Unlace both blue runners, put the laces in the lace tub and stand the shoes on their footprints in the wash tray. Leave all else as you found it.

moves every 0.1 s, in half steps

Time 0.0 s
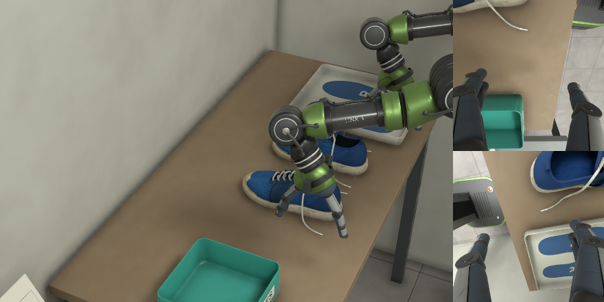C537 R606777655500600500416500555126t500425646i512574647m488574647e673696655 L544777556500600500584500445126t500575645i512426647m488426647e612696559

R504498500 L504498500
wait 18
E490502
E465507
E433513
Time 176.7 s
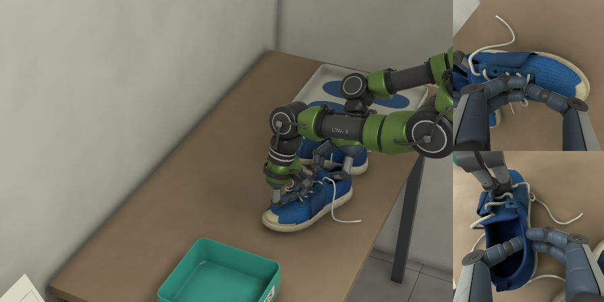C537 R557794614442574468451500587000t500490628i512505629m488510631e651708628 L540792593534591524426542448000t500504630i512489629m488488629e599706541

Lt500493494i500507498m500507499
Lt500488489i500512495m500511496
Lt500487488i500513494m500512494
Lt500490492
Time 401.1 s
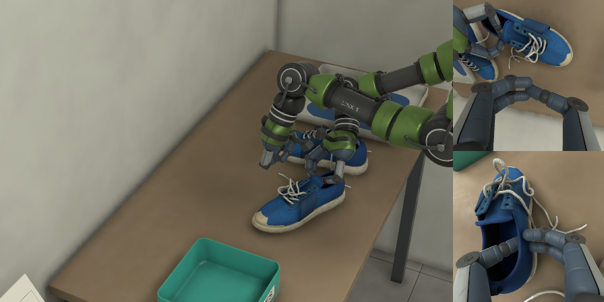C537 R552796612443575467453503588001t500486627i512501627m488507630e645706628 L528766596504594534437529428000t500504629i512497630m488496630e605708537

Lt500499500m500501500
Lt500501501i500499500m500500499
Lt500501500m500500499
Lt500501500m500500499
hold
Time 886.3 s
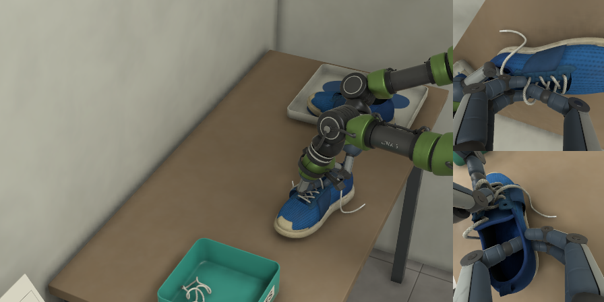C537 R557795615442575467452501588000t500489628i512504628m488510632e651708628 L554787598516587547419539456000t500505630i512489631m488496631e622711524

Lt500499500i500501500m500501500
Lt500494495i500507497m500505496
Lt500488490i500513494m500510493
Lt500484486i500516491m500513490
L500496500t500486488m500512492
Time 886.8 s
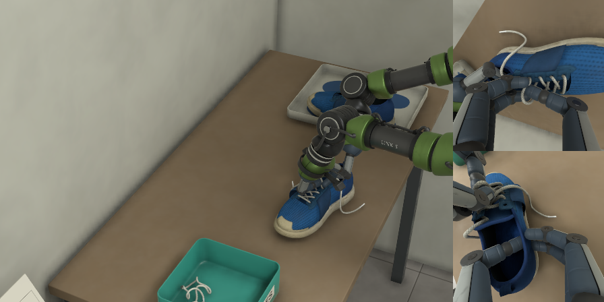C537 R557795615442575467452501588000t500489628i512504628m488510632e652708628 L553787598516587547419539456000t500502627i512493629m488498629e622711525

L499492498t500487490i500511494m500511493
L497486497
L493482494
L487476495
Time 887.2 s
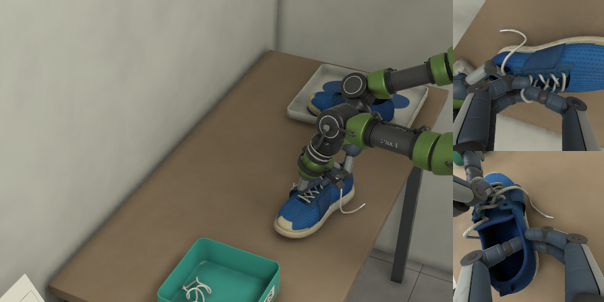C537 R557795615442575467452501588000t500489628i512504628m488510632e652708628 L553785598516587547419539456000t500501626i512494629m488499629e622711524

L480472496
L471470500
L460468505
L449472510m500512492
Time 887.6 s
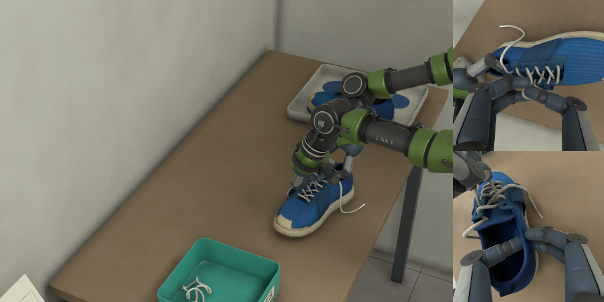C537 R557794615442574467452501588000t500489627i512504628m488510632e652708628 L549782598517587547419540456000t500501627i512494629m488498630e620711526

L444476512t500487490i500511494
L453474508
hold
Lt500487489i500512493m500513491
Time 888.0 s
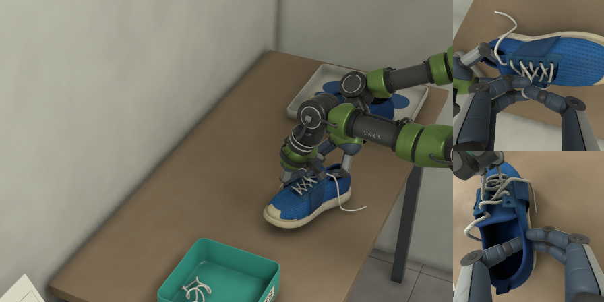C537 R556794616441574468453501588001t500490627i512506628m488509632e652708628 L543780600518587547419540456000t500501628i512494630m488498631e615710529

Lm500514490
Lt500486488i500512492
hold
hold
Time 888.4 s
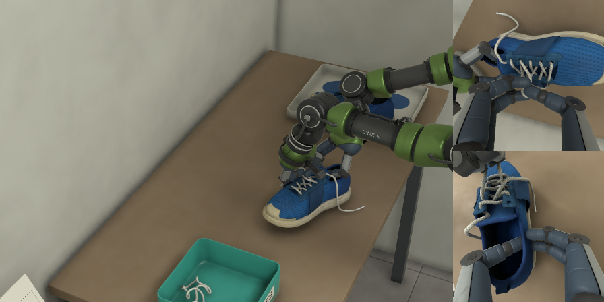C537 R556794616441574468453500588001t500490627i512506628m488509632e652708628 L543779599517587547419540456000t500501628i512494630m488497631e615710529

hold
L493488499
hold
hold
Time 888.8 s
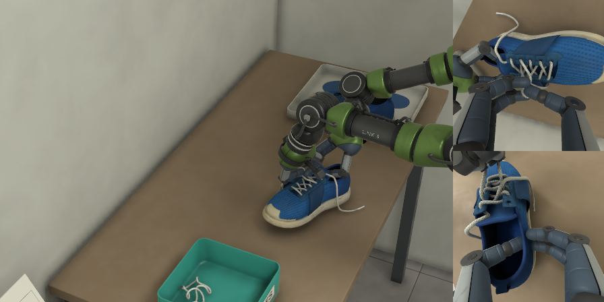C537 R556794615441574468453500588001t500490627i512506628m488509632e652708628 L543779599517587547419540456000t500501628i512494630m488497631e615710529

hold
hold
hold
L496496500t500487489i500512493m500513491
L498498501t500497494i500504496m500504495
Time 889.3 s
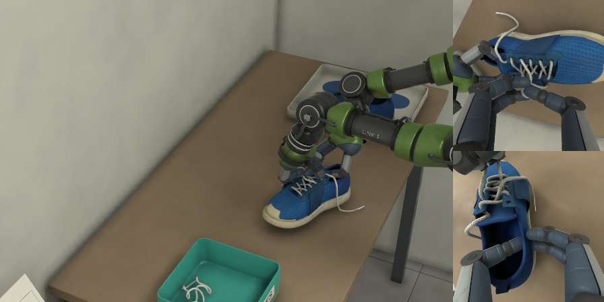C537 R556794615441574468453500588001t500490627i512506628m488509632e652708628 L542779599517587547419540456000t500501628i512494630m488497631e615710529

L503498501t500512499i500490499m500489499
L506496499t500523501i500485500m500483500
L509482496t500522502i500484501m500477500
L514472492t500519502i500485501
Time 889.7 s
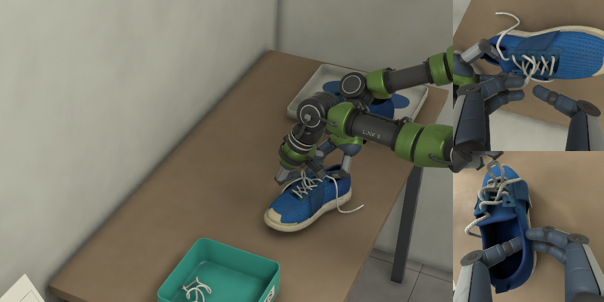C537 R556794615442575468453501588001t500489627i512505628m488509632e651708628 L542779600516587547419539456011t500515628i512485629m488487630e616710529

L513464490495498494500t500508501i500492501m500491500
L508464488490498487500
L502476490481496478500
L499488494476494471500
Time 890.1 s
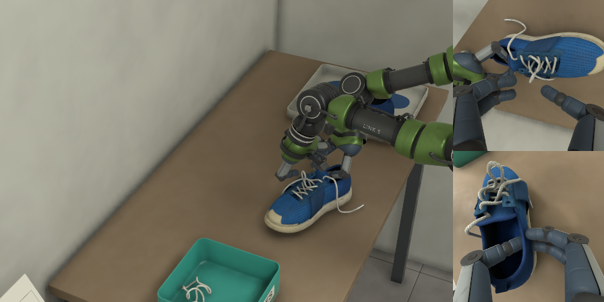C537 R556794615442575468453501588001t500489627i512505628m488509632e651708628 L544774597520588544422541453035t500527629i512475631m488475630e615710529

L501498497472494467500
L499500498472494467500
L502500499480496474500
L502498499
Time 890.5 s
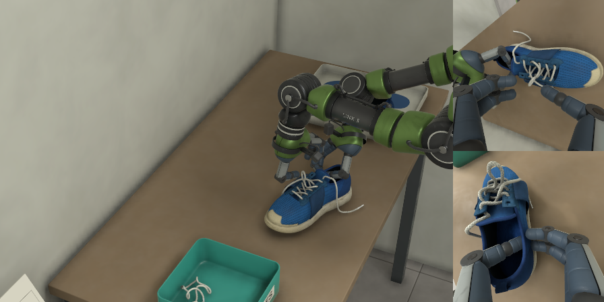C537 R556794615442575468453501588001t500489627i512505628m488509632e651708628 L544774597535588532431547445035t500527629i512475631m488475630e605708537

hold
hold
hold
hold
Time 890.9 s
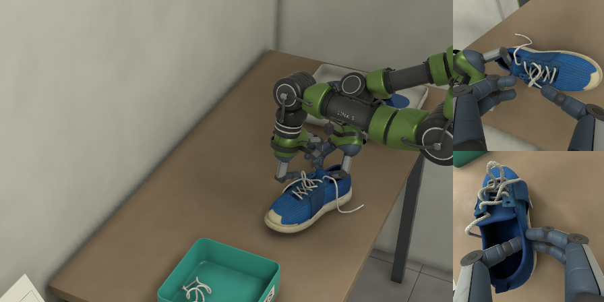C537 R556794615442575468453501588001t500489627i512505628m488509632e651708628 L544773597537588530433548443035t500527629i512475631m488475630e604708538

hold
hold
L503498503
hold
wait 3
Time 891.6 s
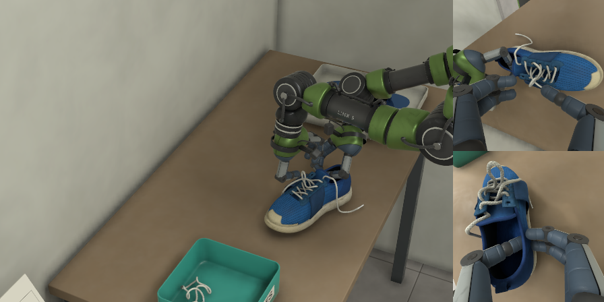C537 R556794615442575468453501588001t500489627i512505628m488509632e651708628 L544773597537588530433548443035t500527629i512475631m488475630e604708538

L505506496498486496500t500492500i500508500m500508500
L509512491498472495500t500498500i500501500m500501500
L515518489497460493500t500492497i500506498m500506498
L517520488497456493500t500495500i500505500m500505500
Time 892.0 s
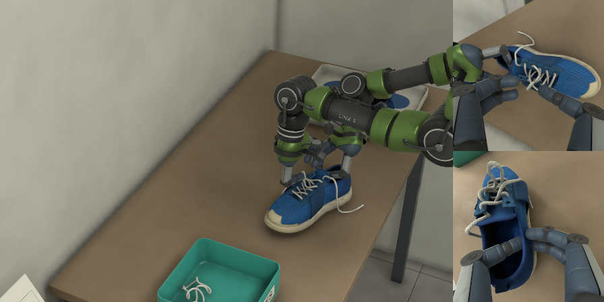C537 R556794615442575468453501588001t500489627i512505628m488509632e651708628 L545775596535587535443549434025t500521628i512479630m488479630e605708537

L517520488499456492500i500505500m500505500
L517520488499456492500t500497501i500504501m500504501
L517522488499454492500t500499500i500501500m500501500
L517522488499454492500t500492496i500506498m500505498
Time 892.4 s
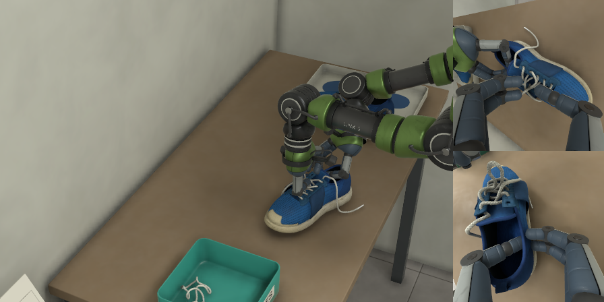C537 R556794615442575468453501588001t500489627i512505628m488509632e651708628 L547778594530586541461550423017t500517629i512484631m488483630e607709535

L515522489499456492500t500498500i500502500m500503500
L514522492499460492500t500496498i500504499m500504499
L514524498498468495500t500502502i500500501m500500501
L515528504498478495500
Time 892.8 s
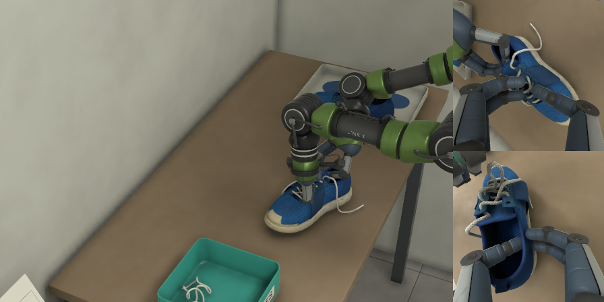C537 R556794615442575468453501588001t500489627i512505628m488509632e651708628 L549783593523585547483551416010t500514628i512487630m488487630e609709533

L515532513
L512532517
L508524514
hold
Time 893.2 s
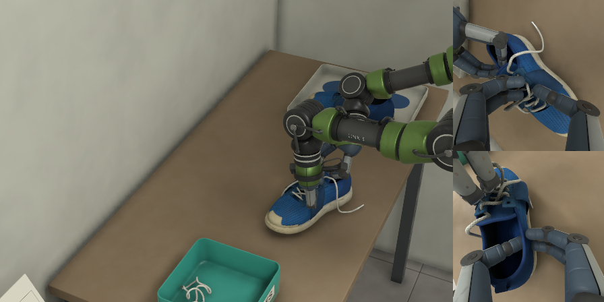C537 R556795615442575468453501588001t500489628i512505629m488509632e651708628 L551787595523585547487551415012t500515629i512486630m488486630e608709534

hold
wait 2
Li500504500m500504500
Li500505500
Lm500505500
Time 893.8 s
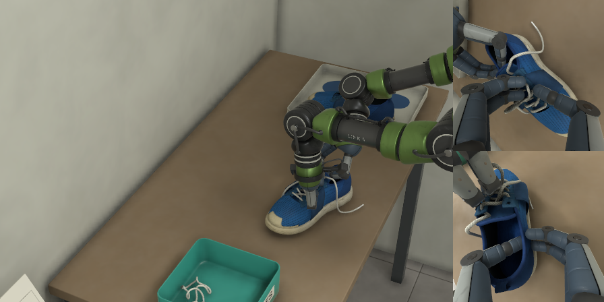C537 R556795615442575468453501588001t500489628i512505629m488509632e651708628 L551788595523585547487551415010t500515629i512489631m488488630e608709534

Li500505500m500505500
Li500505500m500505500
Li500505500m500505500
Lt500498499i500500499m500500499
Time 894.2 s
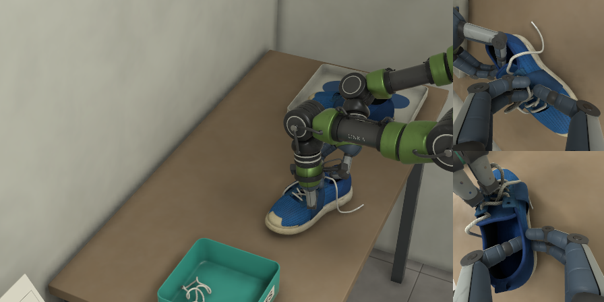C537 R556795615442575468453501588001t500489628i512505629m488509632e651708628 L551788595523585547487551415004t500515629i512494631m488494630e608709534

Lt500492496i500504497m500504497
Lt500486492i500508495m500508495
Lt500483488i500511493m500511493
Lt500486491m500509495
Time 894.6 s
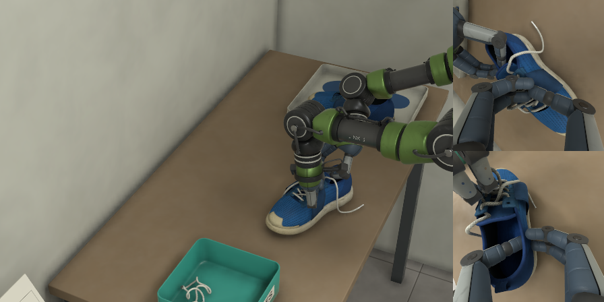C537 R557795615442575468453501588001t500489628i512505629m488509632e652708628 L551788595522585547487551415000t500508626i512499627m488497628e608709534

Lt500493497i500505498m500507497
Lt500497500i500502500m500504499
Lt500498501i500501501m500503499
Li500502500m500504499
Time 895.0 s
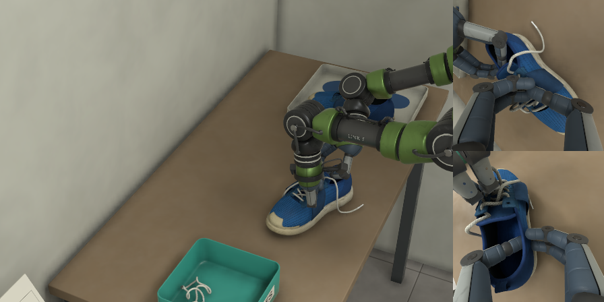C537 R557795615442575468453502588001t500489628i512505629m488509632e651708628 L551788595522585547487551415000t500506626i512500628m488498629e608709534

Lt500497499
Li500503499
Lm500505498
Lt500496498
L500496500
L500492500i500504498m500505497
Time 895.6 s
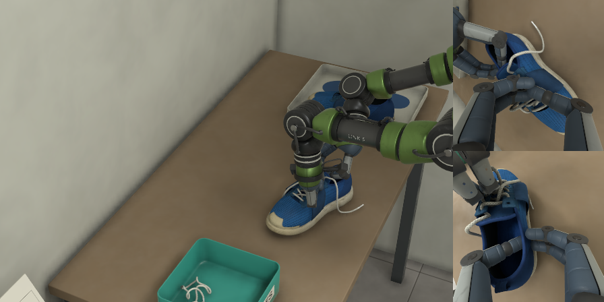C537 R557795615442575468453502588001t500489628i512505629m488509632e651708628 L551788595523585547487551415000t500507627i512500629m488498630e608709534

L497484499
L495478498
L492470497t500495498
L488462497
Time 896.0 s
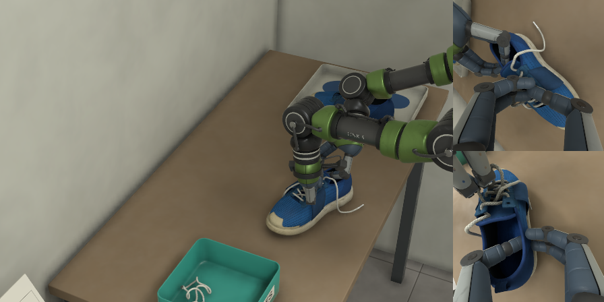C537 R557795615442575468453502588001t500489628i512504629m488509632e651708628 L550785595522585547487551415000t500507627i512500629m488498630e608709534

L482454499
L477448502
L467442510
L459440516
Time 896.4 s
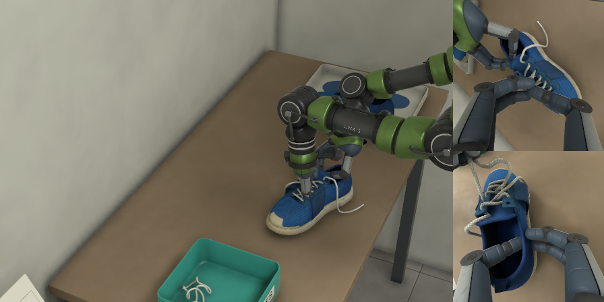C537 R557795615442575468453502588001t500489628i512505629m488509632e651708628 L547777595522585547487551415000t500507627i512500629m488498630e607709535

L451440527i500504498
L449446532
L460462527
L477478517t500495497
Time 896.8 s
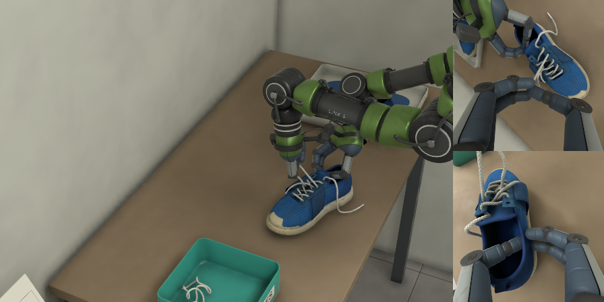C537 R557795615442575468453502588001t500489628i512505629m488509632e651708628 L540770599522585547487551415000t500507627i512500629m488498630e600707539

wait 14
Lm500506497
hold
hold
hold
Lm500506496
Lm500505496
Lt500501499i500496500m500498498
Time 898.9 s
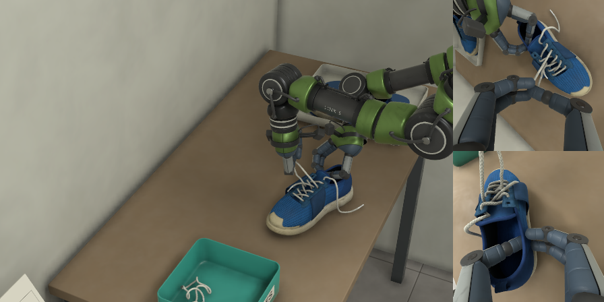C537 R557795615442575468453502588001t500489628i512504629m488509632e651708628 L538768600523585547487551415000t500507627i512500629m488498631e599706540

L504500500t500512501i500485501m500489499
L507502501t500517502i500480501m500477501
L508500503t500517502m500480501
L505486502t500511501i500485501m500485501
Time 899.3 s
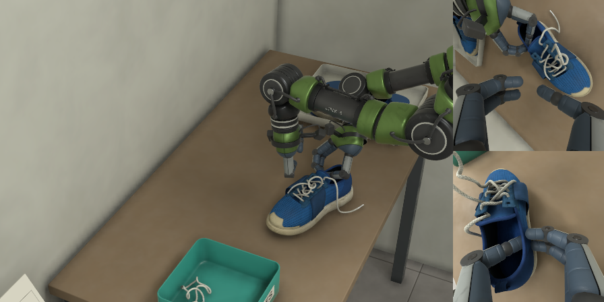C537 R557795615443575468453502588001t500489628i512504629m488509632e651708628 L538768601522585547487551415025t500523629i512482630m488479631e599706540

L500472500501502502500
L500468496501508502500
L500474491500516504500
L507492490501528506500
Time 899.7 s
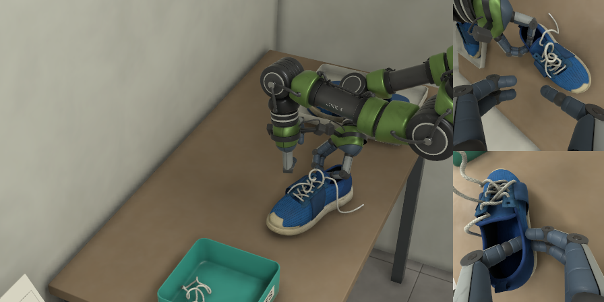C537 R557795615443575468453502588001t500489628i512504629m488509632e651708628 L538764600524586546481551416034t500526629i512475631m488475631e599706540

L510508493501536508500
L515520493501542508500
L515526495500544509500
L515528495500546509500
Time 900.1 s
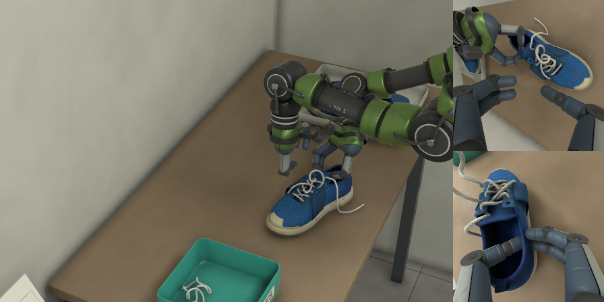C537 R557795615443575468453502588001t500489628i512504629m488509632e651708628 L540767599530586541461550423034t500526629i512475631m488475631e601707539

L515528495500546511500
L517528494502546510500
L517528494502546510500
L517528494502546510500
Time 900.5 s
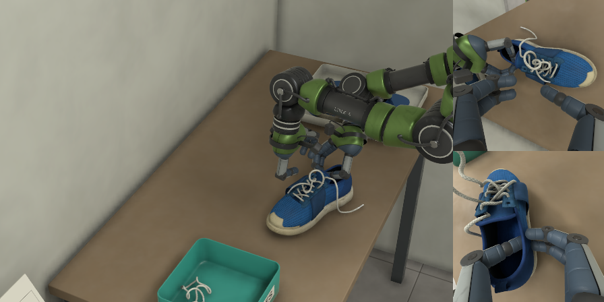C537 R557795615443575468453502588001t500489628i512504629m488509632e651708628 L543772598535588533440548436034t500526629i512475631m488475631e602707539

L515526495501542508500
L512518497501530506500
hold
L504502500
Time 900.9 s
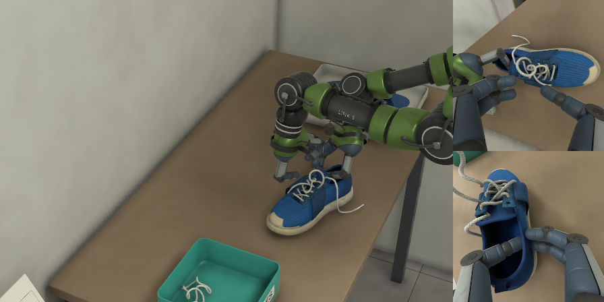C537 R557795615443575468453502588001t500489628i512504629m488509632e651708628 L544774597537589528429546447034t500526629i512475631m488475631e604708538

hold
hold
L512500497503490512500t500495500i500505500m500505500
L524500494506482524500
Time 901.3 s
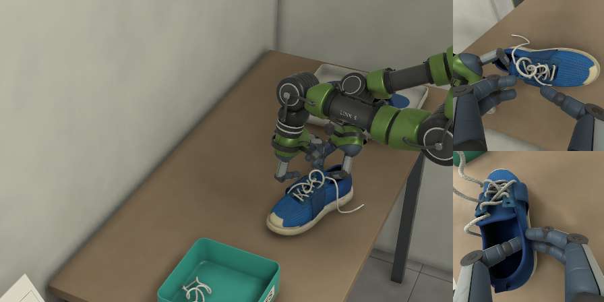C537 R557795615443575468453502588001t500489628i512504629m488509632e651708628 L545775597534590529429544446031t500524629i512477631m488477631e605708538

L533500490510474533500i500505500m500505500
L534498489512472536500t500495500i500505500m500505500
L534498489513470538500t500495500i500505500m500505500
L534500489513470538500t500496498i500504498m500503498
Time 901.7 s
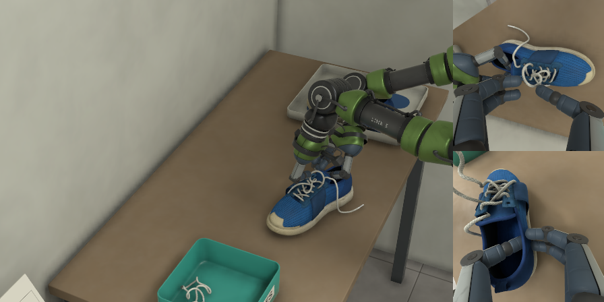C537 R557795615442575468453502588001t500489628i512504629m488509632e651708628 L549775595510592538430534437019t500518629i512483631m488482631e618711528

L534500489513470538500t500498500i500502500m500502500
L534500489513470538500t500496498i500504498m500504498
Ri500490493m500485491 L535500491513472538500t500501501i500500501m500499501
L533504492512472536500t500497499i500503499m500503499
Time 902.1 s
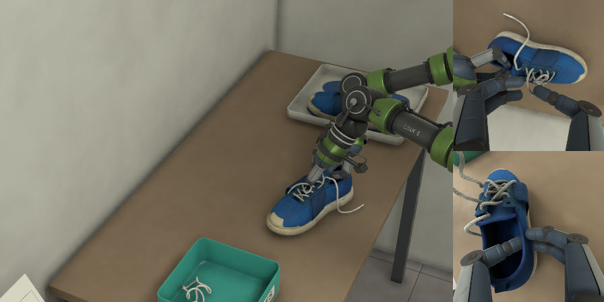C537 R557795615443575468453502588001t500489628i512504629m488509632e651708628 L554775594484589543435524428014t500516628i512485630m488484630e628711518

L525510497509478529500t500501502i500499501m500499501
L513518505507484521500t500501501
L500526511
L494530516
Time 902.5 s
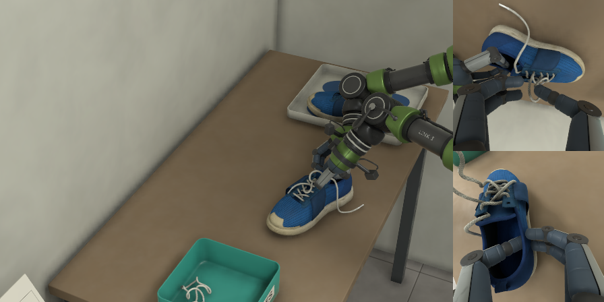C537 R557795615443575468452502588001t500489628i512504629m488509632e651708628 L556777594471585544439520423015t500517629i512485630m488484630e630710513

L493524514
L497514508
hold
hold
hold
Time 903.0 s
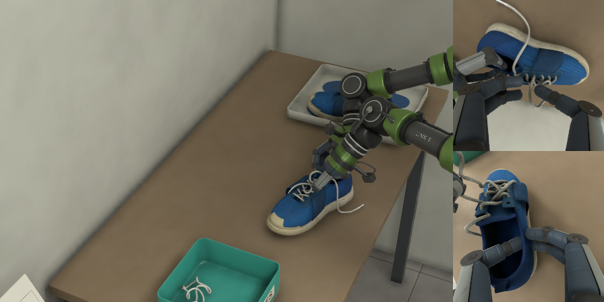C537 R557795615443575468452502588001t500489628i512504629m488509632e651708628 L555780596471584545439520423016t500517629i512485631m488484630e629710515

Lt500495500i500505500m500505500
hold
Lt500495500i500505500m500505500
Lt500495500i500505500m500505500
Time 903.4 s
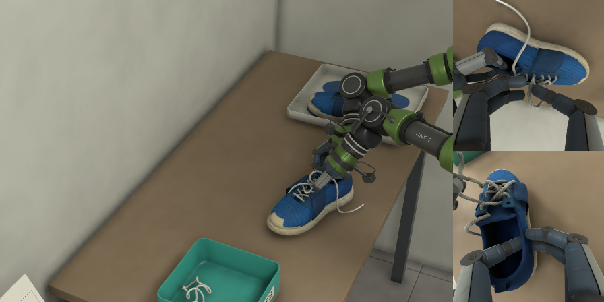C537 R557795615443575467452502588001t500489628i512504629m488509632e651708628 L555780596471585545439520423006t500512629i512489631m488489630e629710515

Lt500495500i500505500m500505500
Lt500495500i500505500m500505500
Lt500495500i500505500m500505500
Lt500495500i500505500m500505500
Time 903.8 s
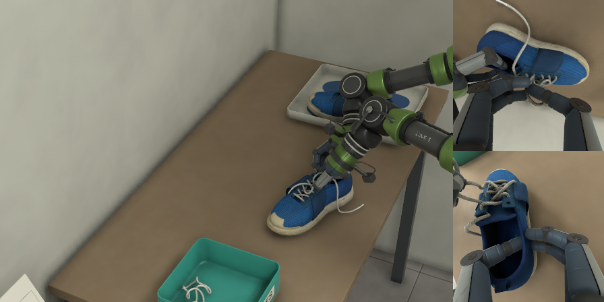C537 R557795615443575467452502588001t500489628i512504629m488509632e651708628 L555780596471585545439520423000t500507630i512495631m488494631e629710515

Lt500495500i500505500m500505500
Lt500495500i500505500m500506500
Lt500493495i500505496m500506496
Lt500487490i500511493m500511493
Lt500482484i500515489m500515489
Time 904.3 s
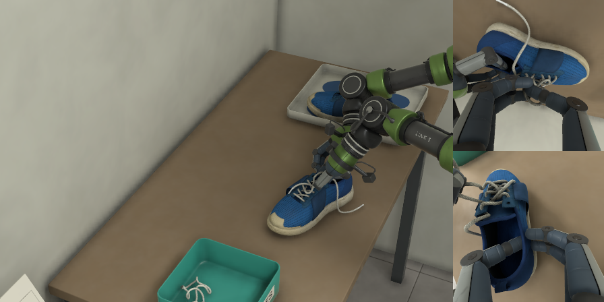C537 R557795615443575467452502588001t500489628i512504629m488509632e651708628 L555780596471585545439520423000t500503629i512498630m488497630e629710515

Lt500483487i500514491
Lt500485488
Lt500488491m500511493
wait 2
Li500511493
hold
L500498500
L499494498
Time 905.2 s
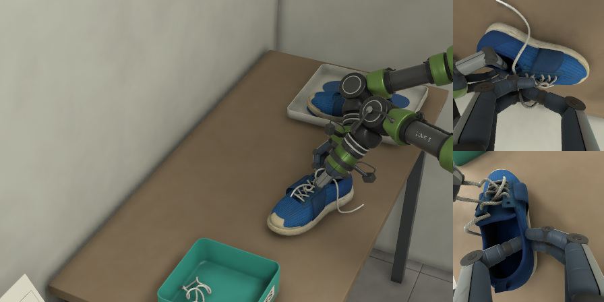C537 R557795615443575467452502588001t500489628i512504629m488509632e651708628 L555780596471585545439520423000t500500626i512500629m488500629e629710515

L497486497
L494480496
L491472495
L489464494
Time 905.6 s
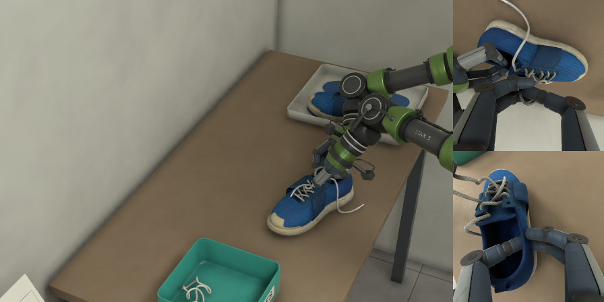C537 R557795615443575467452502588001t500489628i512504629m488509632e651708628 L554778595471584545439520423000t500500626i512500629m488500629e629710515

L482456495
L476448495
L466442498
L456438500
